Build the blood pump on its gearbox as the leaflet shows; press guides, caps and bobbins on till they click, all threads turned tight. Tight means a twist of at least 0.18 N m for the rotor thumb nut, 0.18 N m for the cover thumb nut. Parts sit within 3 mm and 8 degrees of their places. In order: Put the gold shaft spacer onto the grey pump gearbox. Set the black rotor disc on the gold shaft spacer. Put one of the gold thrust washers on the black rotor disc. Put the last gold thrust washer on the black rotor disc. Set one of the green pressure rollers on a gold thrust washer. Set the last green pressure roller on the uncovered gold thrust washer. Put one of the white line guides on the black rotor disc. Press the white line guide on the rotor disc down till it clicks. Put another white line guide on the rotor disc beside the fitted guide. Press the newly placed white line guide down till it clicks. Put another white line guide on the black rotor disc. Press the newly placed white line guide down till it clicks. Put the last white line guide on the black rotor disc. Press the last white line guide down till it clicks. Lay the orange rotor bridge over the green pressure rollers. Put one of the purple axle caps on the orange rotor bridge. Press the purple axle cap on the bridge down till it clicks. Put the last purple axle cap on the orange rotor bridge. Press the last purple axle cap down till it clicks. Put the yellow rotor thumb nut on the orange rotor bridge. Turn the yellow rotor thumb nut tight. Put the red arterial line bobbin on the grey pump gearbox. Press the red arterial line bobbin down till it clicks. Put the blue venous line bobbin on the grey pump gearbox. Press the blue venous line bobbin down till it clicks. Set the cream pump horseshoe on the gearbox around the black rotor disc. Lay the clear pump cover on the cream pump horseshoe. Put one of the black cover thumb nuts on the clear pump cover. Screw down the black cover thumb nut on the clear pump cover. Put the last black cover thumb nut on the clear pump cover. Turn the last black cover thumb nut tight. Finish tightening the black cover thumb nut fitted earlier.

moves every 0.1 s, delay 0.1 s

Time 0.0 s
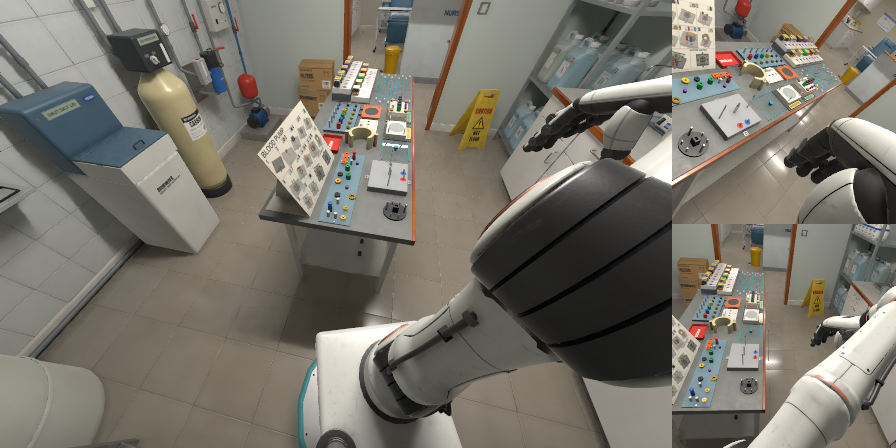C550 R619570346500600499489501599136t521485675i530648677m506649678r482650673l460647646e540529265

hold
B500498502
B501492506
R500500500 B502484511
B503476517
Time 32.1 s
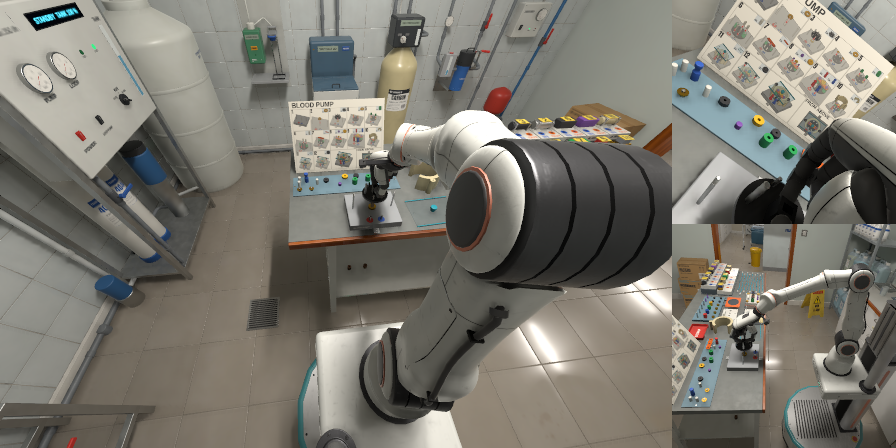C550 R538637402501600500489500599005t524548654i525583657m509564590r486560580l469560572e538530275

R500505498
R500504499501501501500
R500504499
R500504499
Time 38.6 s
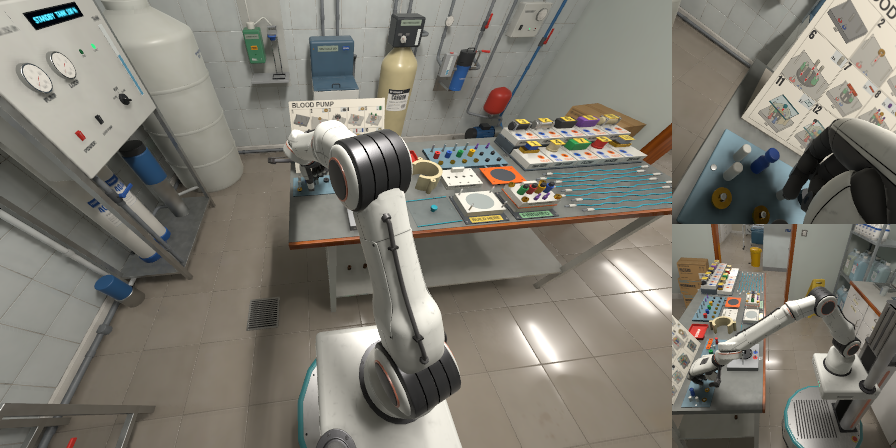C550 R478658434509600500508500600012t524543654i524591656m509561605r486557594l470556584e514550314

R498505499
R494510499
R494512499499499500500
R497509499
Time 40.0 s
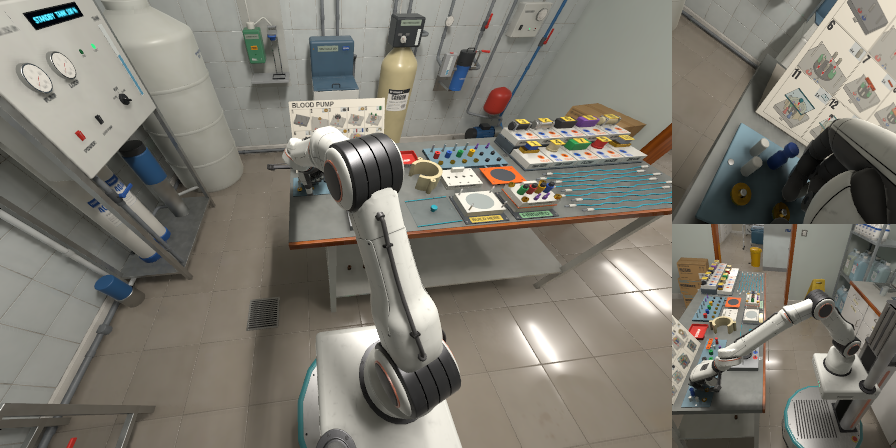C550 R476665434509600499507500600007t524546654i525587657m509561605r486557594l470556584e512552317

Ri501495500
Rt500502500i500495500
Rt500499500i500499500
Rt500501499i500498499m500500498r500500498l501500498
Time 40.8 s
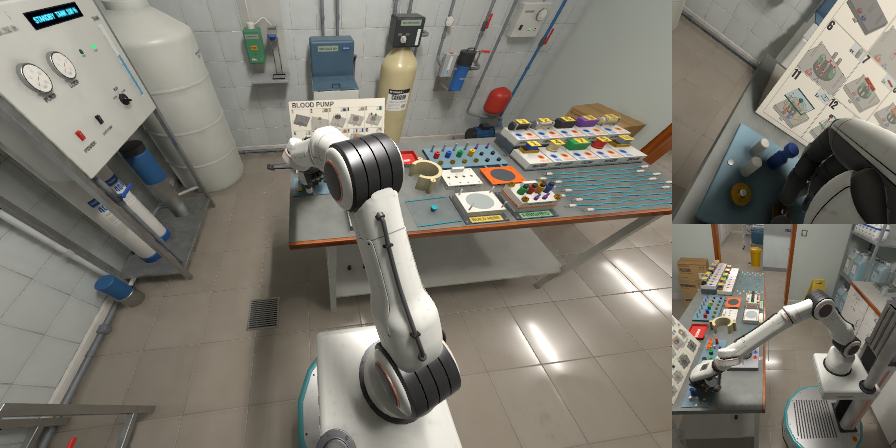C550 R476665434509600499507500600003t524547654i526582656m509561601r486557590l470556581e512552317

Rt501505498r500500496l500501497
Rm500500496r500501496l500501497
Rm500500496r499501496l500501497
R503492499
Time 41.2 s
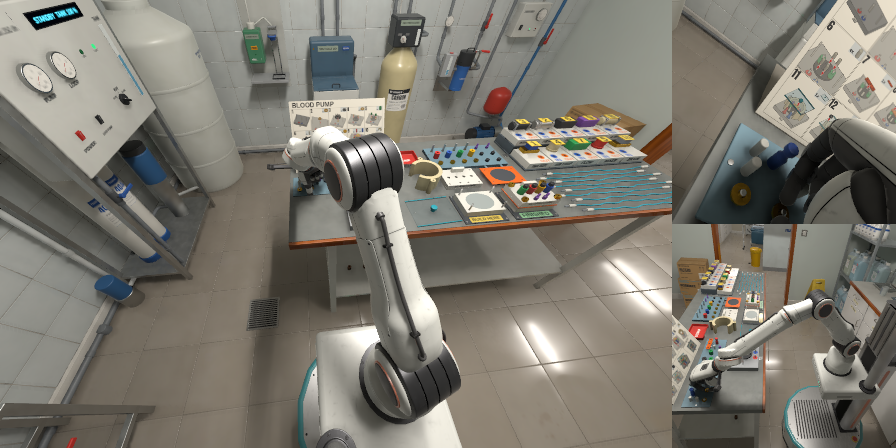C550 R476665434509600499507500600003t524547655i526582657m509561595r486558585l470558577e512552317

R504480498m500501496r499501496l500501497
R514472491
R529475481500501500500
R540478475m500502498r500502498l500501499
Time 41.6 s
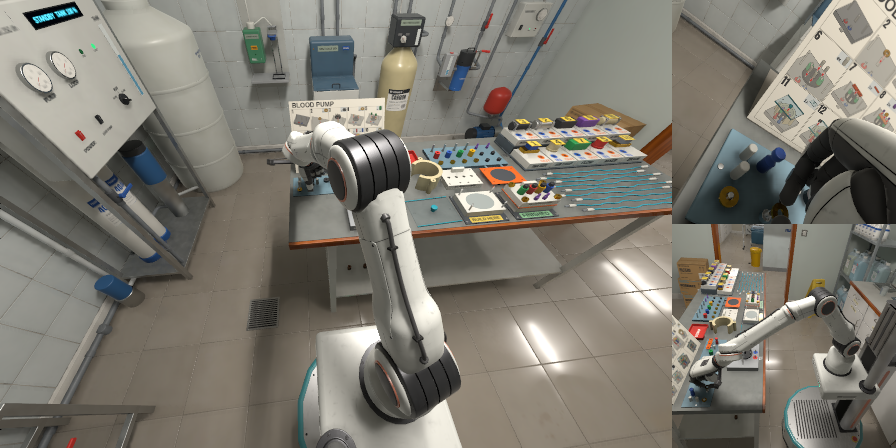C550 R480656431509600499508500600004t524547655i526582657m509562591r486558581l469559573e516546310

R542480474
R541481474499501500500
R542481474
R543480474499501500500
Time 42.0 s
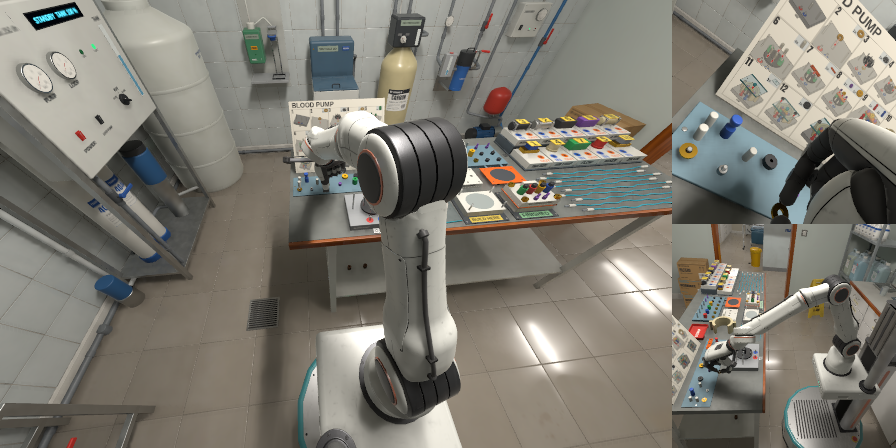C550 R495649421509600500509499600005t524547655i526582657m509564589r486560580l469560573e524538300

R543480474499501500500
R542480474
R541481474499501499500
R538487475
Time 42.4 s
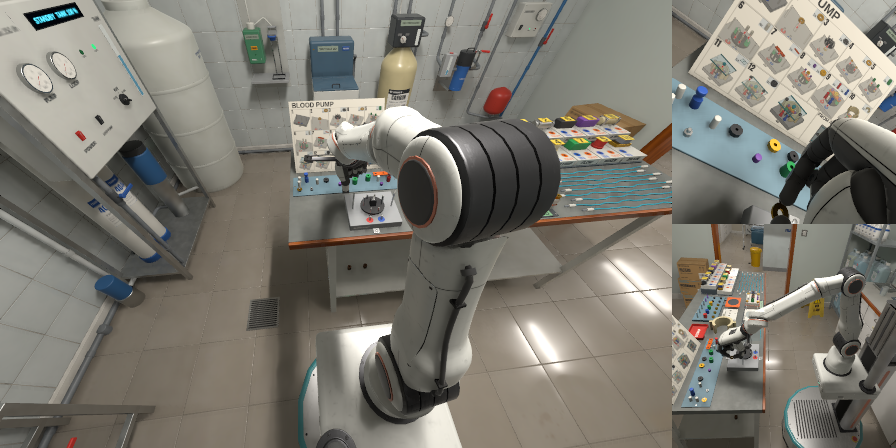C550 R516639409508600500510499600005t524547655i526582657m509564589r486560580l469560573e533531281

R533497478
R524509485
R514518492499501500500
R505516497
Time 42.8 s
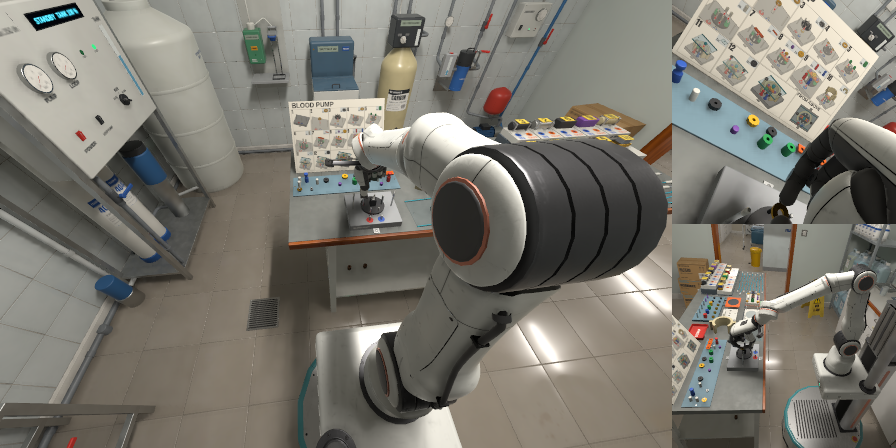C550 R528639402509600500510500599005t524547655i526582657m509564589r486560580l469560573e535530275

R501508499
hold
hold
hold
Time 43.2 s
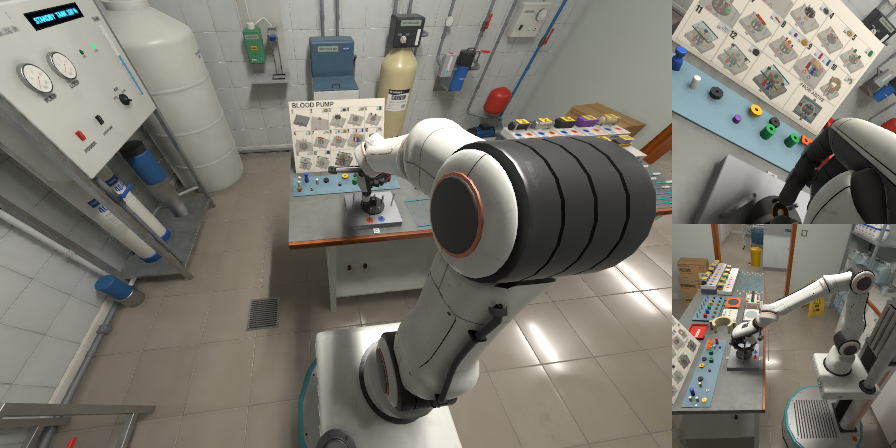C550 R529643401508600499511500599005t524547655i526582657m509564589r486560580l469560573e535530277

R500500500500500499500
R500502500501500499500
R500504500501500499500
R500505499
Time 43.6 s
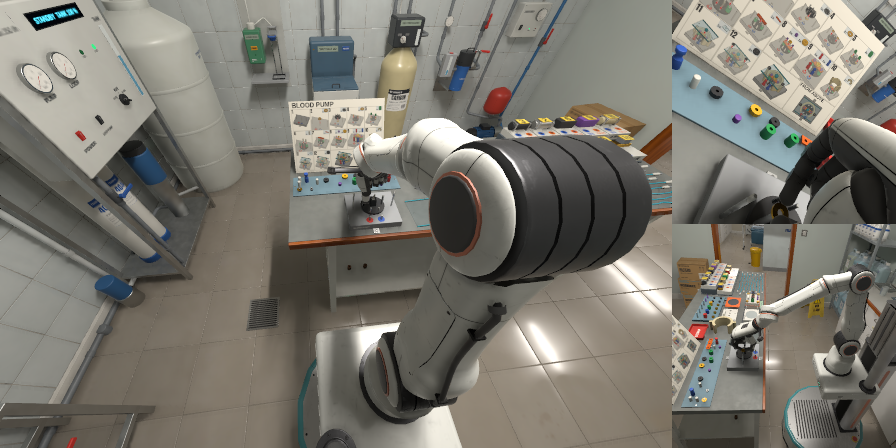C550 R529644401510600499511499599005t524547655i526582657m509564589r486560580l469560573e535530277

R500505499
R501504499
R501505499
R501505499
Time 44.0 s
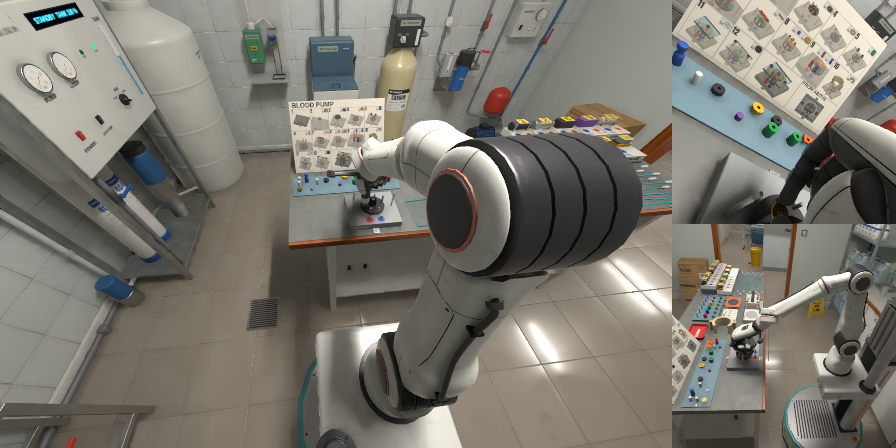C550 R529646401510599500511499599005t524547655i526582657m509564589r486560580l469560573e535530279

R501504500
R501504500
R500505499
R500505499
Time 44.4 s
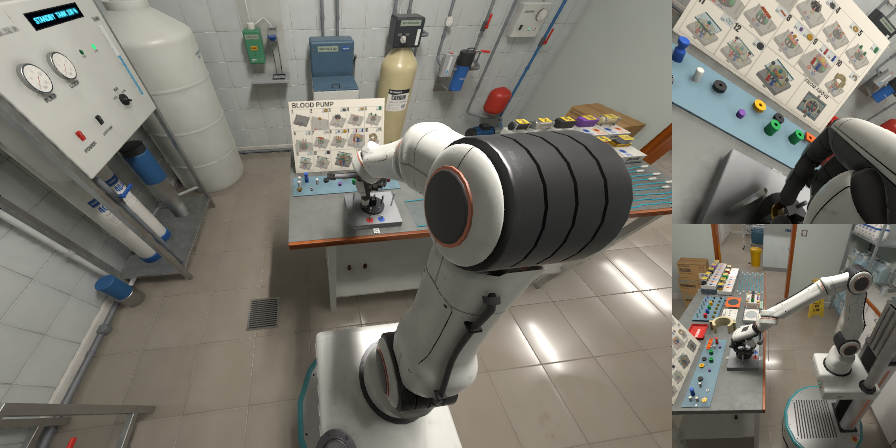C550 R529648401510599500511499599005t524547655i526582657m509564589r486560580l469560573e535531280

R500504499
R501504499
R501504500
R501504500
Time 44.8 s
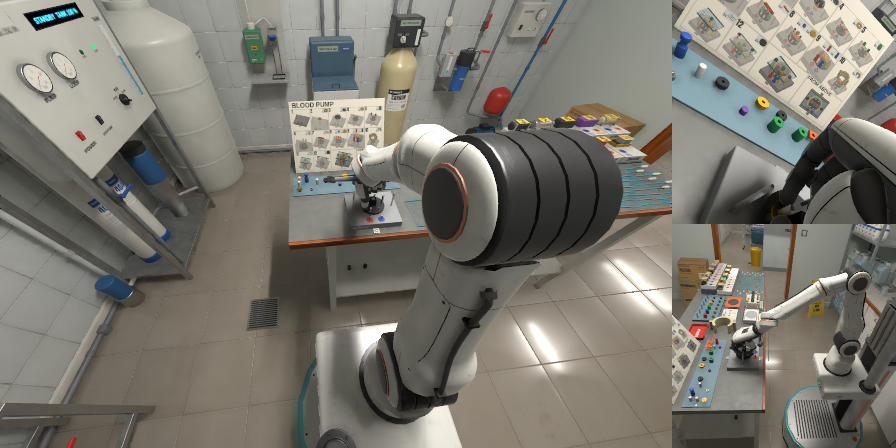C550 R529651401510600499511499599005t524547655i526582657m509564589r486560580l469560573e535531281

R500505499
R500505499
R500505499
R501504499
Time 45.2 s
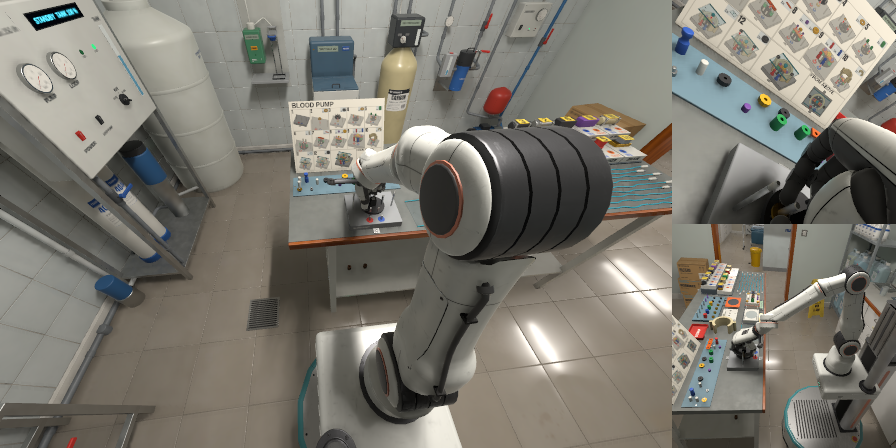C550 R529653401510599499511499599005t524547655i526582657m509564589r486560580l469560573e534531282

R501503499
hold
hold
hold
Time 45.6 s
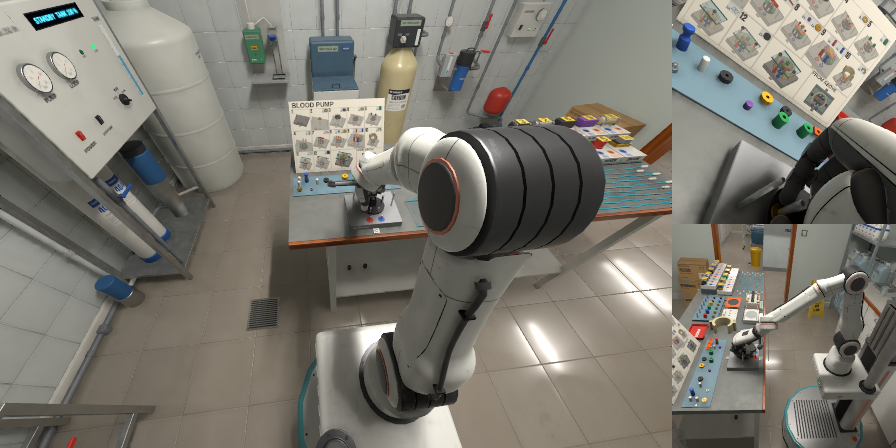C550 R529655401510600499511499599005t524547655i526582657m509564589r486560580l469560573e534531283

Rt500503499i500498499
Rt500499500i500499500
Ri500501500
Rt500498500i500502500
R500498499t500497500i500505500m500500502r500499501l500499501
Rt500493500i499509500m500499508r500500505l501497504
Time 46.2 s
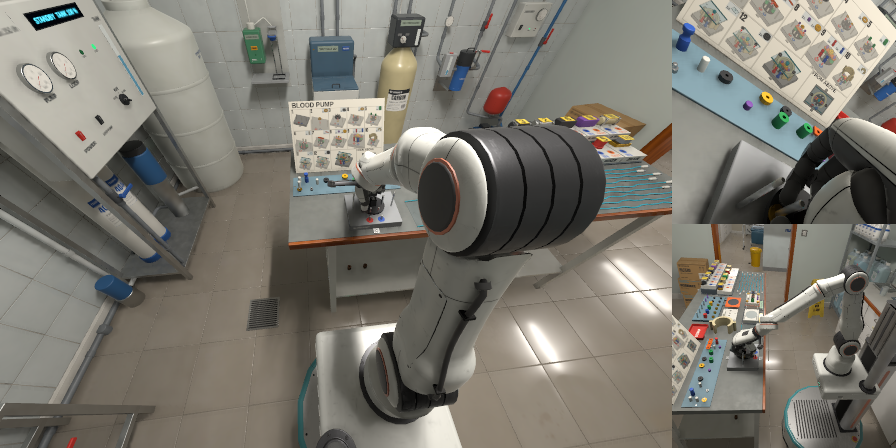C550 R529655401510600499511499599007t524546655i526584657m509564589r486560580l469560573e534531283

Rt500496500m500499508r500499505l502495506
Rm500500509r500498510l501499505
Rm499499508l500499503
Rm499499507r500499507l500500502
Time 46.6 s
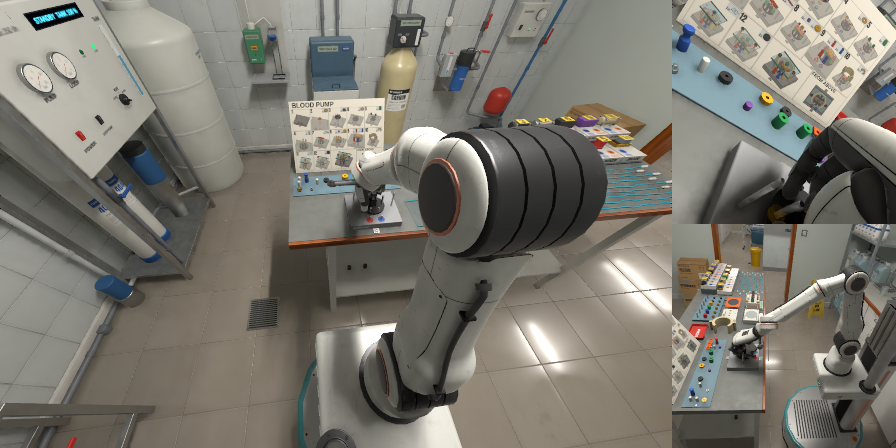C550 R529654401510600500511499599015t524541655i525592657m509563599r486558588l469556579e534531283

R501497500t500499500i499501500l500500502
R501486500m500500502r500500502l501500502
R500472499r500500501l501500502
R497460500l500500502
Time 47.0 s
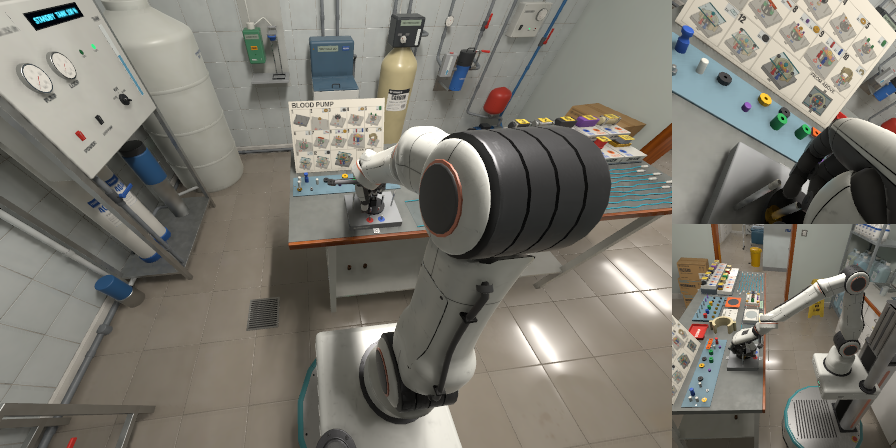C550 R529652401510600500511499599015t524541655i524593657m508562605r486557593l469556581e535531281

R494454502500499500500l500500503
R487466506499494500500
R479484510499489501500
R473500514499485501500l501499501
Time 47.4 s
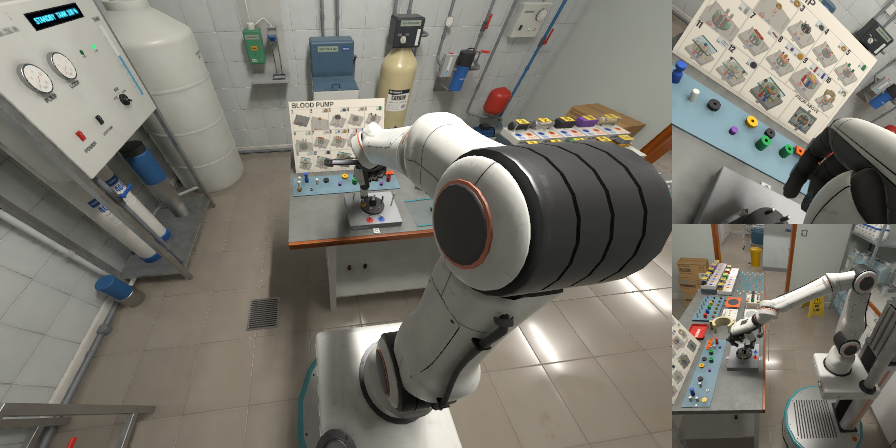C550 R525635403510599500505499600016t524540655i524593657m509562605r486557594l469556584e535530276

R469507516499483501500
R467511517499482502500
R467512517500482503500
R466512517500482503500
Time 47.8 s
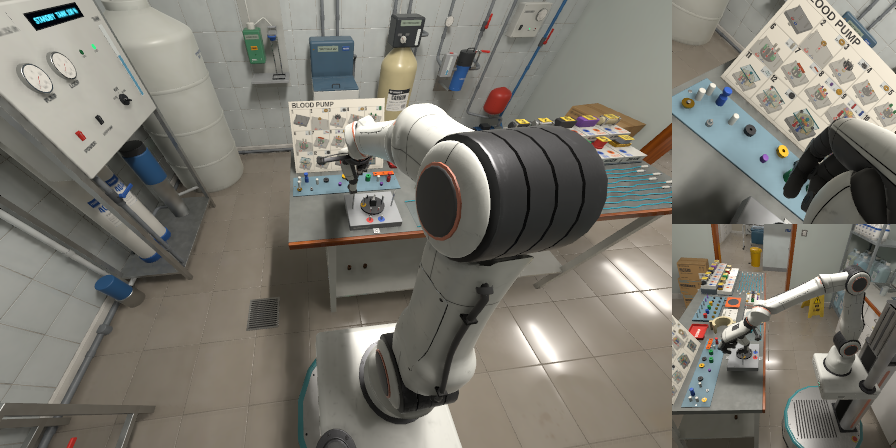C550 R511638410509600500480502598016t524540655i524593657m509562605r486557594l470555585e533532286

R465512517500482503500
R465512518500483503500
R466512518500483503500
R466512517500482503500
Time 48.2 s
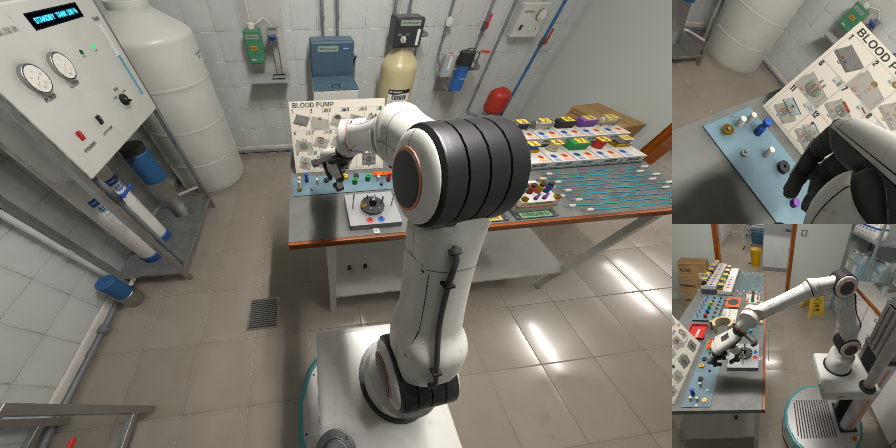C550 R495644418507600501454502589016t524540655i524593657m509562605r486557594l470555585e529537299

R466512517500482503500
R465512517500483503500
R465512517500483503500
R466512518500482503500
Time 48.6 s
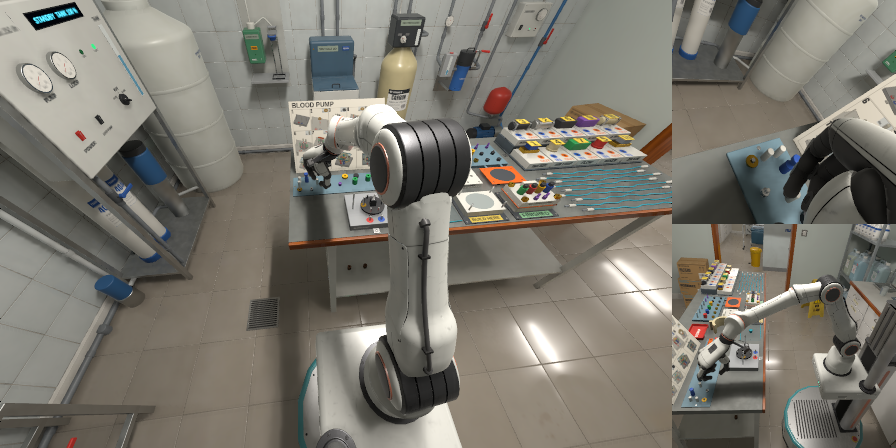C550 R480649426504600501432502573016t524540655i524593657m509562605r486557594l470555585e525546313

R467512517499483503500
R472510514499484503500
R478509511500486502500
R486511508501492502500
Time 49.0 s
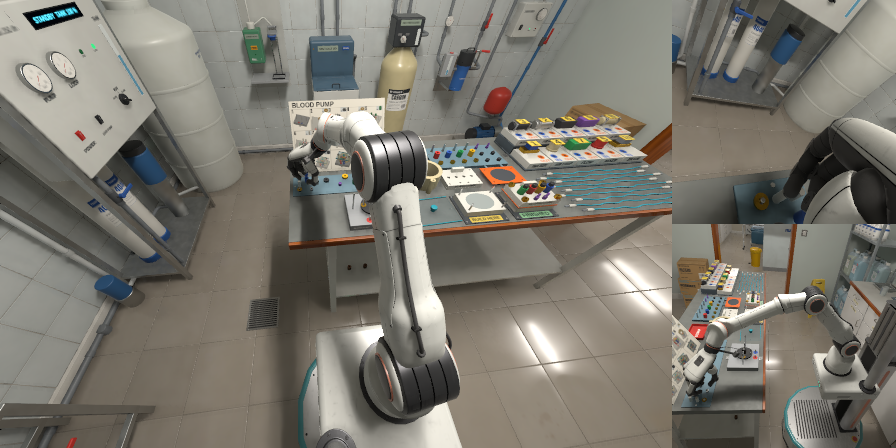C550 R468654432502600500417502556016t524540655i524593657m509562605r486557594l470555585e521555323

R492513505
R497508502
hold
hold
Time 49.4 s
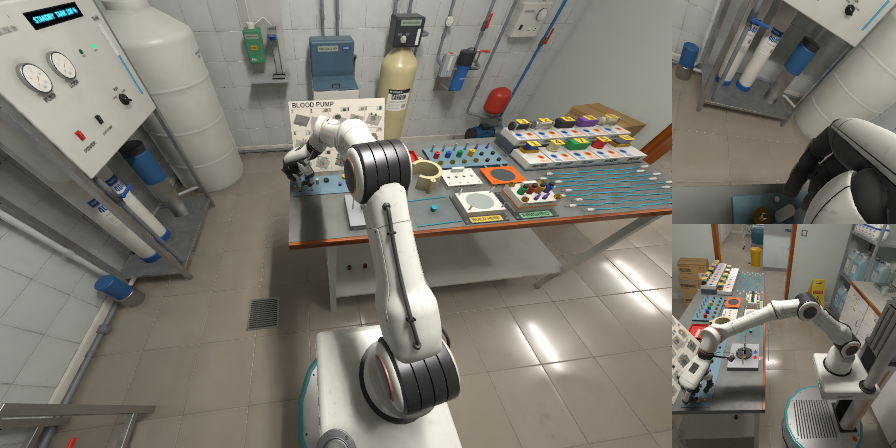C550 R463659435501600500413501549016t524540655i524593657m509562605r486557594l470555585e519560328

R501499499
R501500499
R500505496499500500500
R499509493
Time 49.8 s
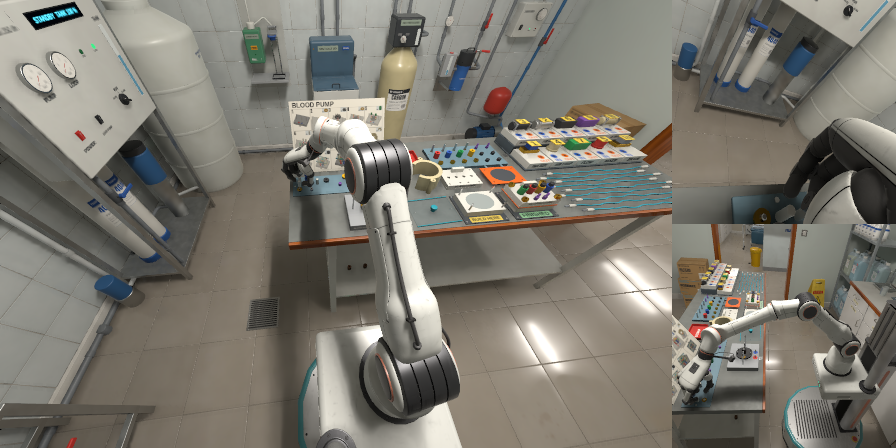C550 R463659435501600501413500550016t524540655i524593657m509562605r486557594l470555585e520560328

R499511493
R500508496
R501507498
R501506499
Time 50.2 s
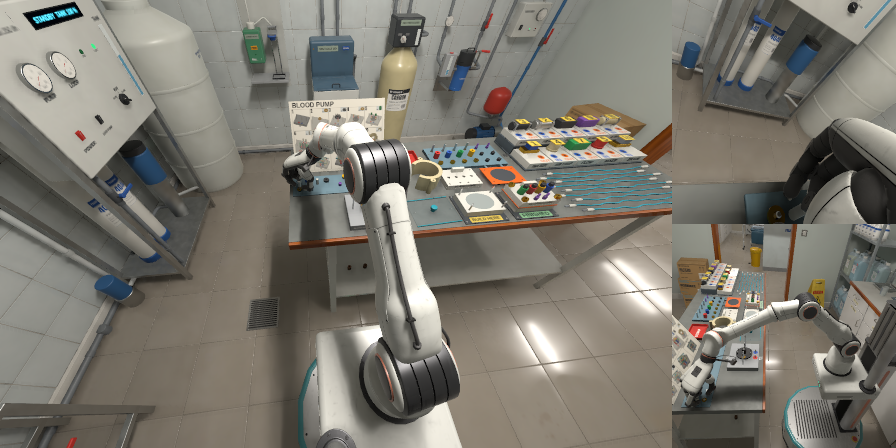C550 R462663433501600500413501550016t524540655i524593657m509562605r486557594l470555585e519560328

hold
hold
hold
hold
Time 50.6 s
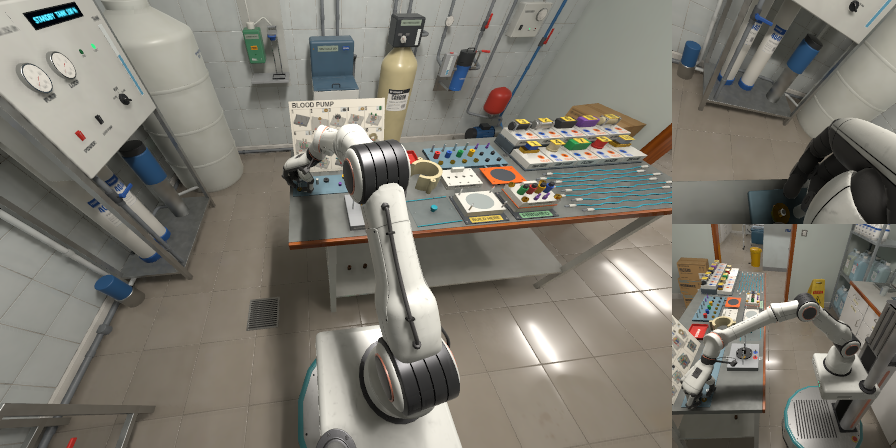C550 R462665433501600500413501550016t524540655i524593657m509562605r486557594l470555585e519561328

Rt500503500i500496500
Rt500505500i501494500
hold
Rt500503500i501494499
Ri500494499
Rt500502500i500494500
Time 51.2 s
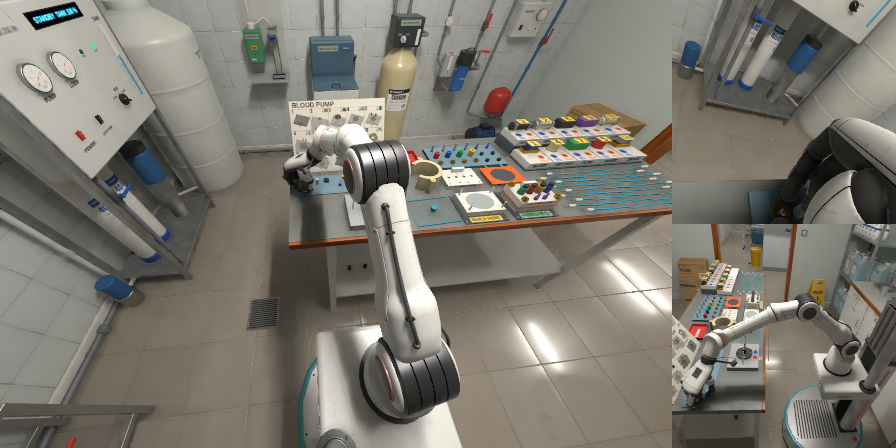C550 R462665433501600500413501550008t524545655i525587657m509562605r486557594l470555585e519561328

Rt500503500i500495500
Rt500504500i501495500m500500501
Rt500504500i501494500
Rt500501499i500497499m500501500l500500499
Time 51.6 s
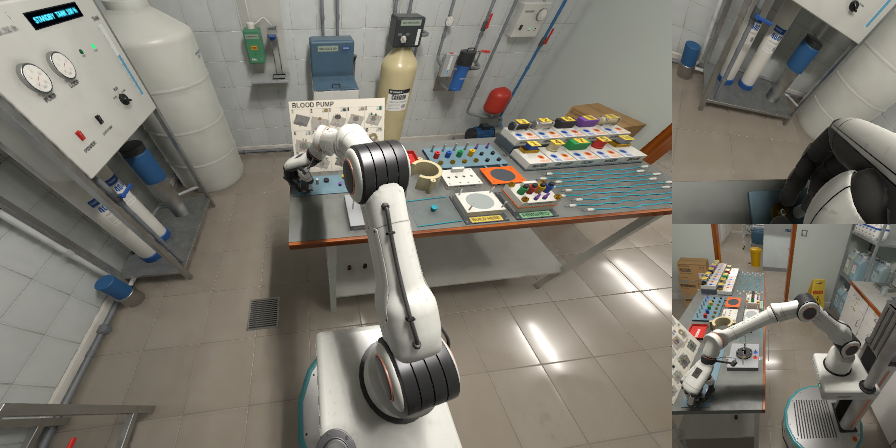C550 R462665433501600500413501550003t524547655i526582658m509561605r486557594l470555585e519561328

Rt501503498i501496497m500500496r500500496l500501497
Rt501504497i501496496m500499495l501501496
Rt501506498i501494497m500500495r500500496l501501496
Rm500500495r500500496l501501496
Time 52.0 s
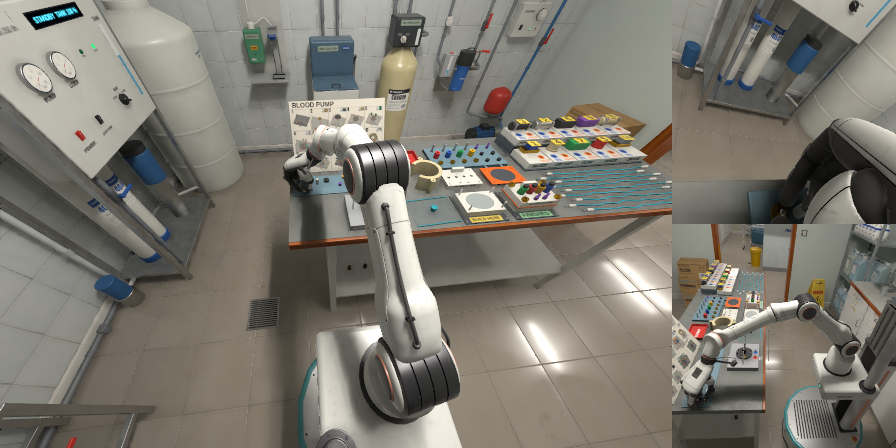C550 R462665433501600500413501550003t524547655i526582657m509561601r486557590l470556581e519561328

Rm500500496r500500496
Rm500500496r500501496l500501497
Rm500500496r500501496l500501497
R501497499m500500496r500501496l500501497
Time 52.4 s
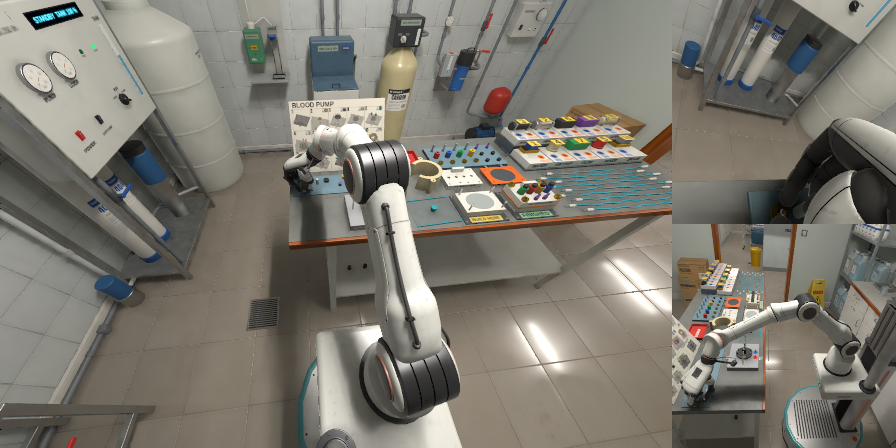C550 R462665433501600500413501550003t524547655i525582657m509562596r486558586l470557577e519561328

R502486499m500500496r499501496l500501497
R506474497
R521470492500501500500m500501497r499501497l500501497
R536477487500502500500
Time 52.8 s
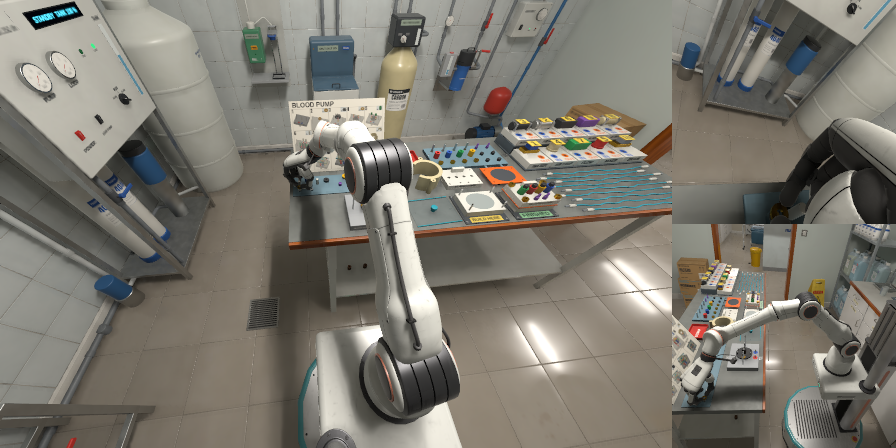C550 R463659432501600500413501550003t524547655i525582658m509562592r486558582l469558574e520559326

R546484484500502501500m500502498r500502498
R548489483
R549491482499502500500
R550491482
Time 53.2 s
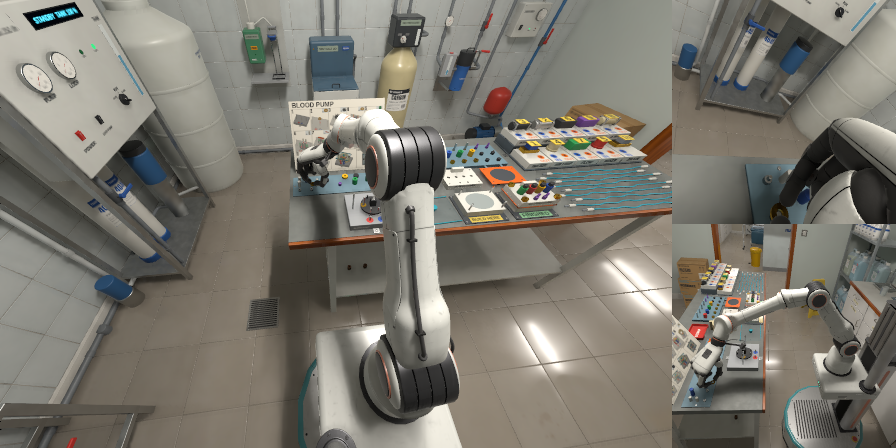C550 R481652426500600501414499552004t524547655i525582658m509564589r486560579l469559572e528549318

R550491482499502499500
R550492482
R550492481498502499500
R549492482
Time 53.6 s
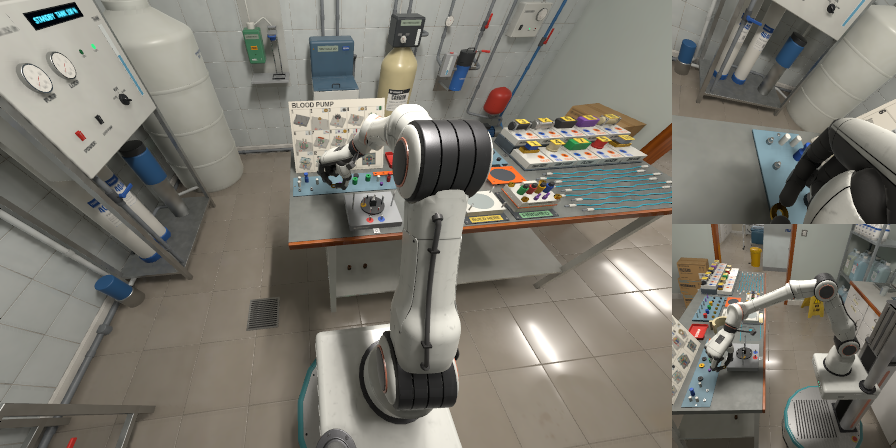C550 R505648418500600501416499555004t524547655i525582658m509564589r486560579l469559572e537541307

R548491483499501499500
R549491483499502499500
R550491482
R549492482499502500500
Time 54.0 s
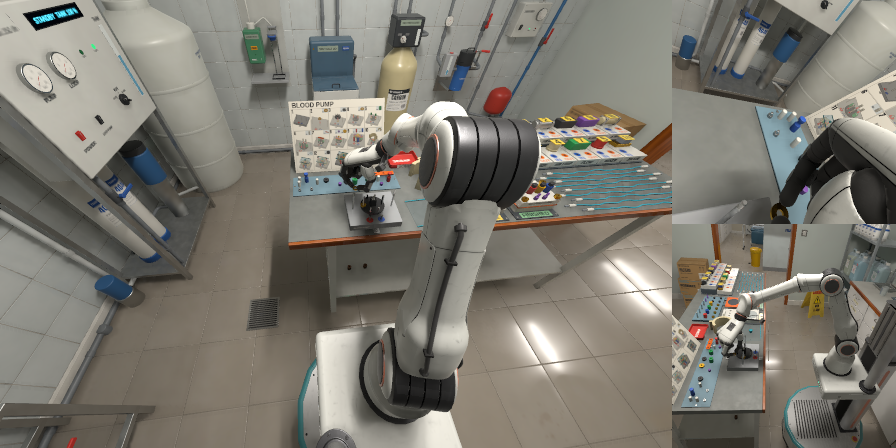C550 R526644410500600500418499557004t524547655i525582658m509564589r486560579l469559572e543538301

R545493483
R539495485499501499500
R527501490
R515507494
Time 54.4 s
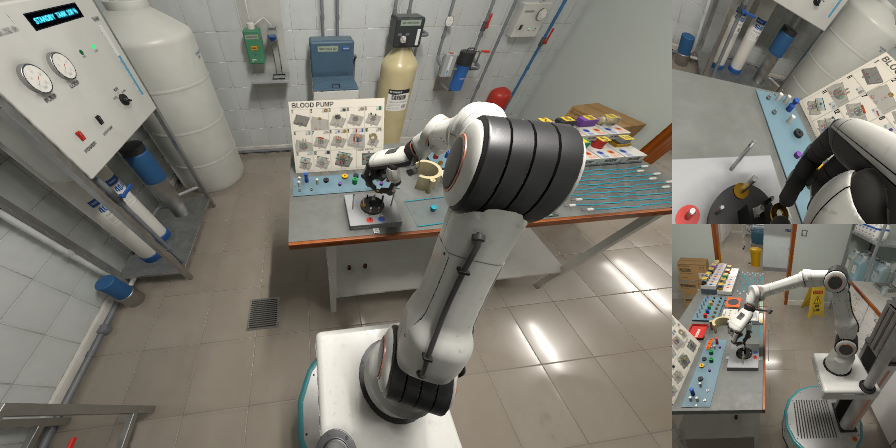C550 R544641404499600501419499559004t524547655i525582658m509564589r486560579l469559572e547537297

R507507497498500499500
hold
hold
hold
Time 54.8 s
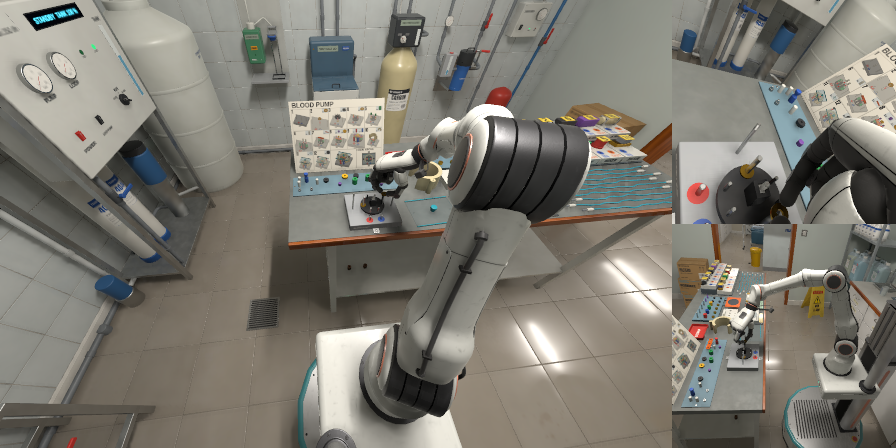C550 R546644403500600499419500559004t524547655i525582658m509564589r486560579l469559572e548537298

hold
hold
R500501499502500500500
R499503499
R499505499502500501500
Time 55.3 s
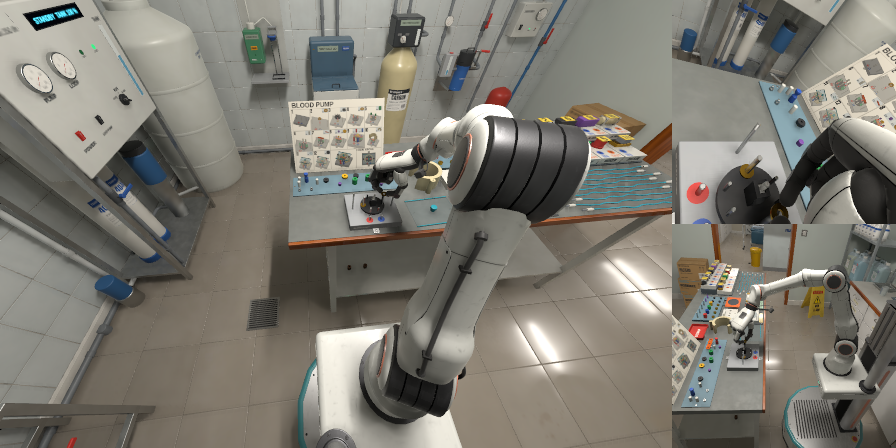C550 R546644403500600500419500559004t524547655i525582658m509564589r486560579l469559572e548537297

R500505499
R501504499
R500504499
R500505499
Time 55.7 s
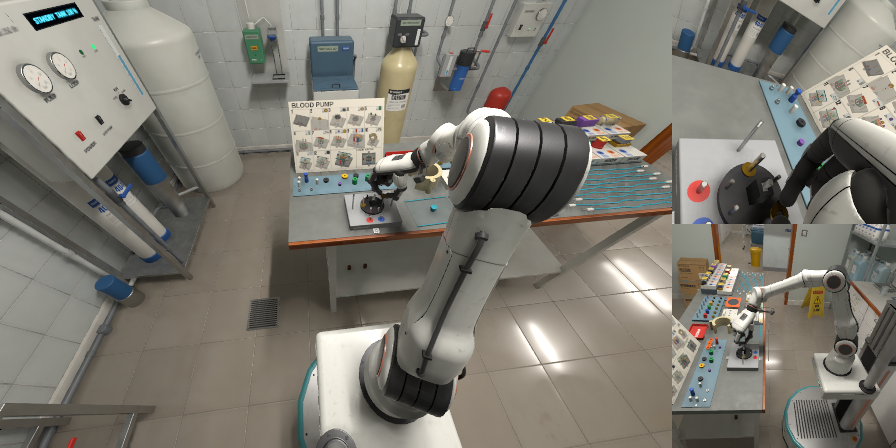C550 R546646403499600502419498559004t524547655i525582658m509564589r486560579l469559572e548537298

R500505499
R500504499
R500504499
R500505499
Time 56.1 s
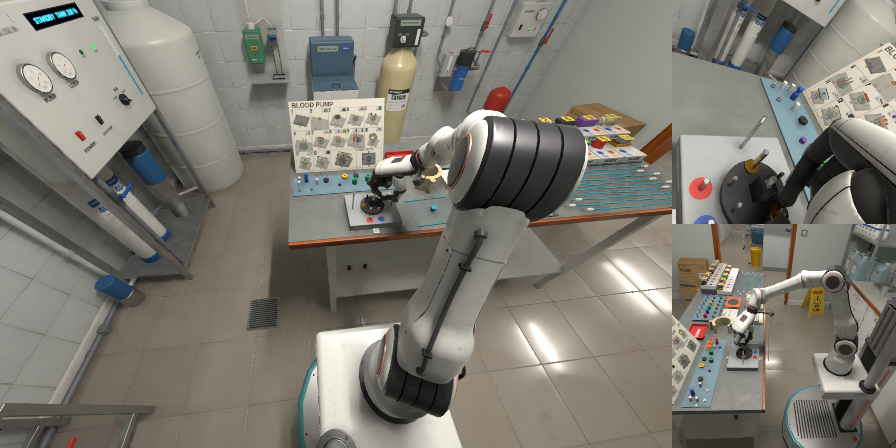C550 R546649403499600502419498559004t524547655i525582658m509564589r486560579l469559572e548538299

R500505499
R500504499
R500504499
R500504499
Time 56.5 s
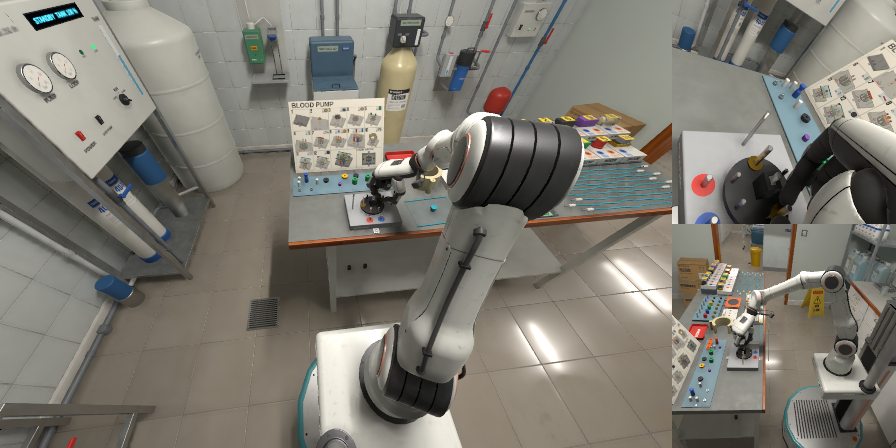C550 R546651403499600502419498559004t524547655i525582658m509564589r486560579l469559572e549538300

R500504499
R500504499
R500505499
R500505499
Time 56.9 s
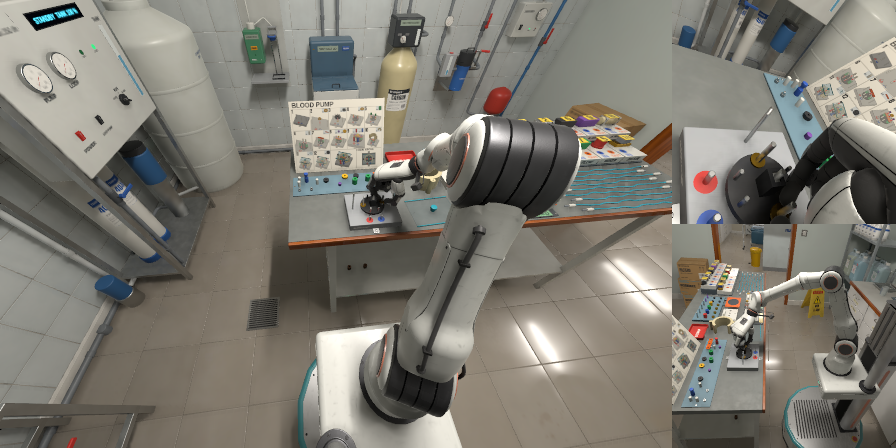C550 R546653403499600502419498559004t524547655i525582658m509564589r486560579l469559572e549539301

R500504499
hold
hold
R500500499
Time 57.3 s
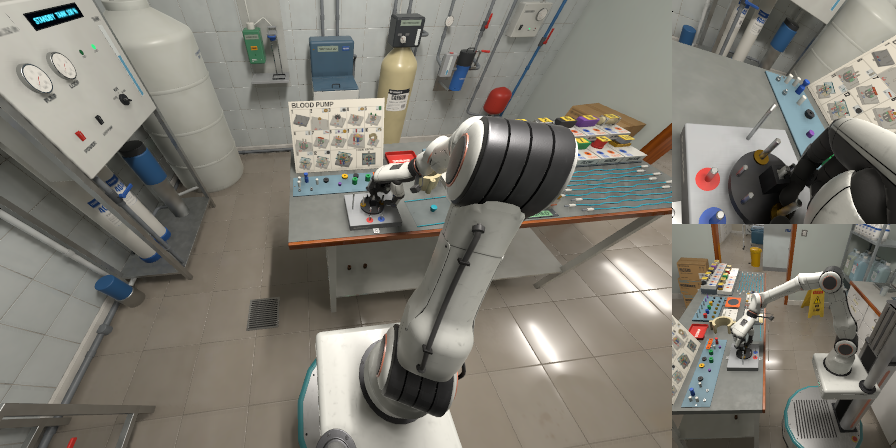C550 R546655403499600502419498559004t524547655i525582658m509564589r486560579l469559572e549539302

hold
Rt501505498i501495498
R500499499t500502499i500498499
Rt500499500i500501500
Rt500498500i500502500
Rt500497500i500503500
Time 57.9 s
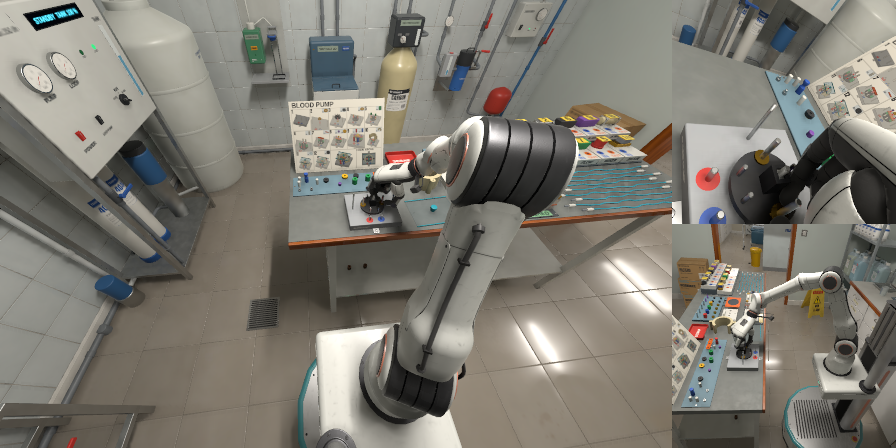C550 R546655403499600502419498559005t524547655i526582657m509564589r486560579l469559572e549539301

Rt500497500i499503500
Rt500495500i499508500m500499503r500499502l500499502
Rt500495499i498511499m500499508r500496504
Rt500497499i498512499m500497510r500498508l501497507
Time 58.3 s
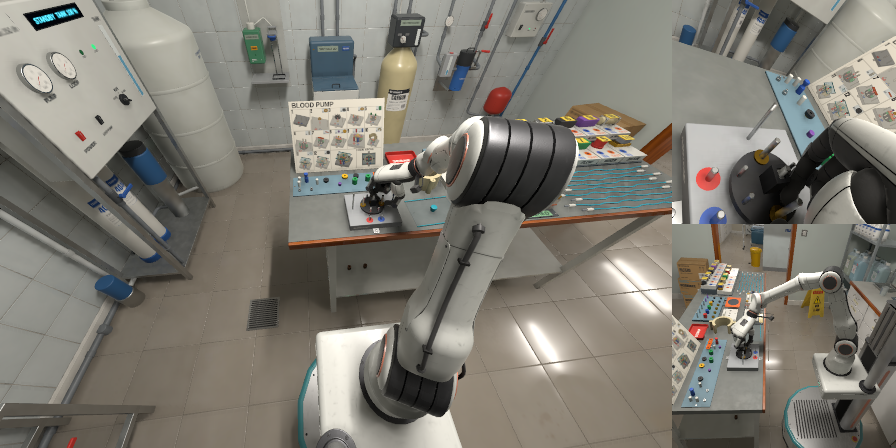C550 R546655403499600502419498559011t524542655i525587657m509563591r486559580l469559573e549539301

Ri499508499m500499510r500499506l501498505
Rt500501500m500500508r500500504l502497505
Ri500501500r500501505l501499506
R500496499t500499500i500501500m500500503r500501505
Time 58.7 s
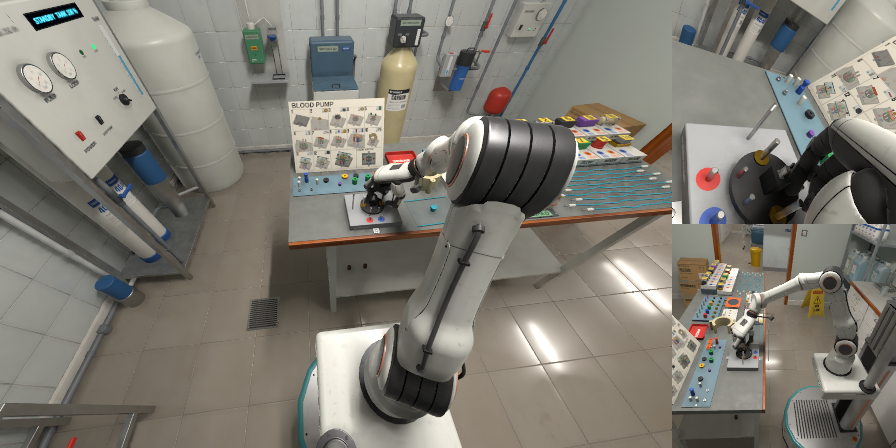C550 R546655403499600502419498559017t524541655i524597656m509562603r486557587l470555579e549539301

R500486499r500501504l500501504
R500473500i500498501m500500501r500500503
R500462503r500499502l500500501
R499458510499501500500i500497500
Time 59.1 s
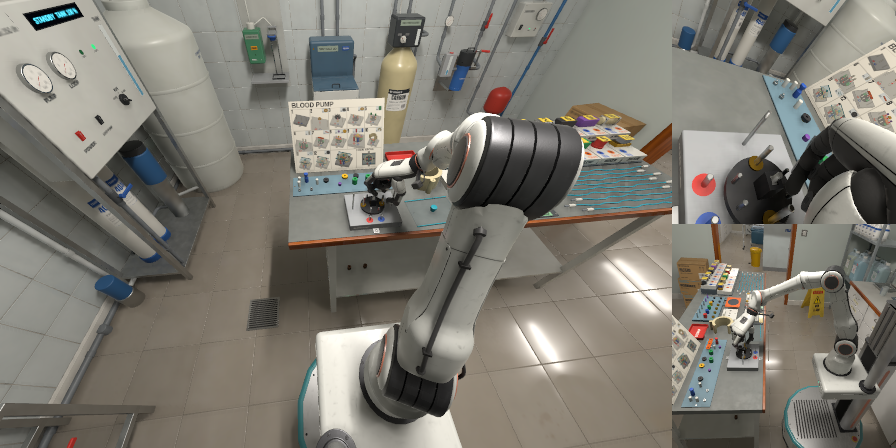C550 R546647404499600502419498559018t524540654i524596656m509562605r486558593l470556584e548537298

R496476526499503500500
R494497542499504500500
R494510548499504500500
R494511549500504499500
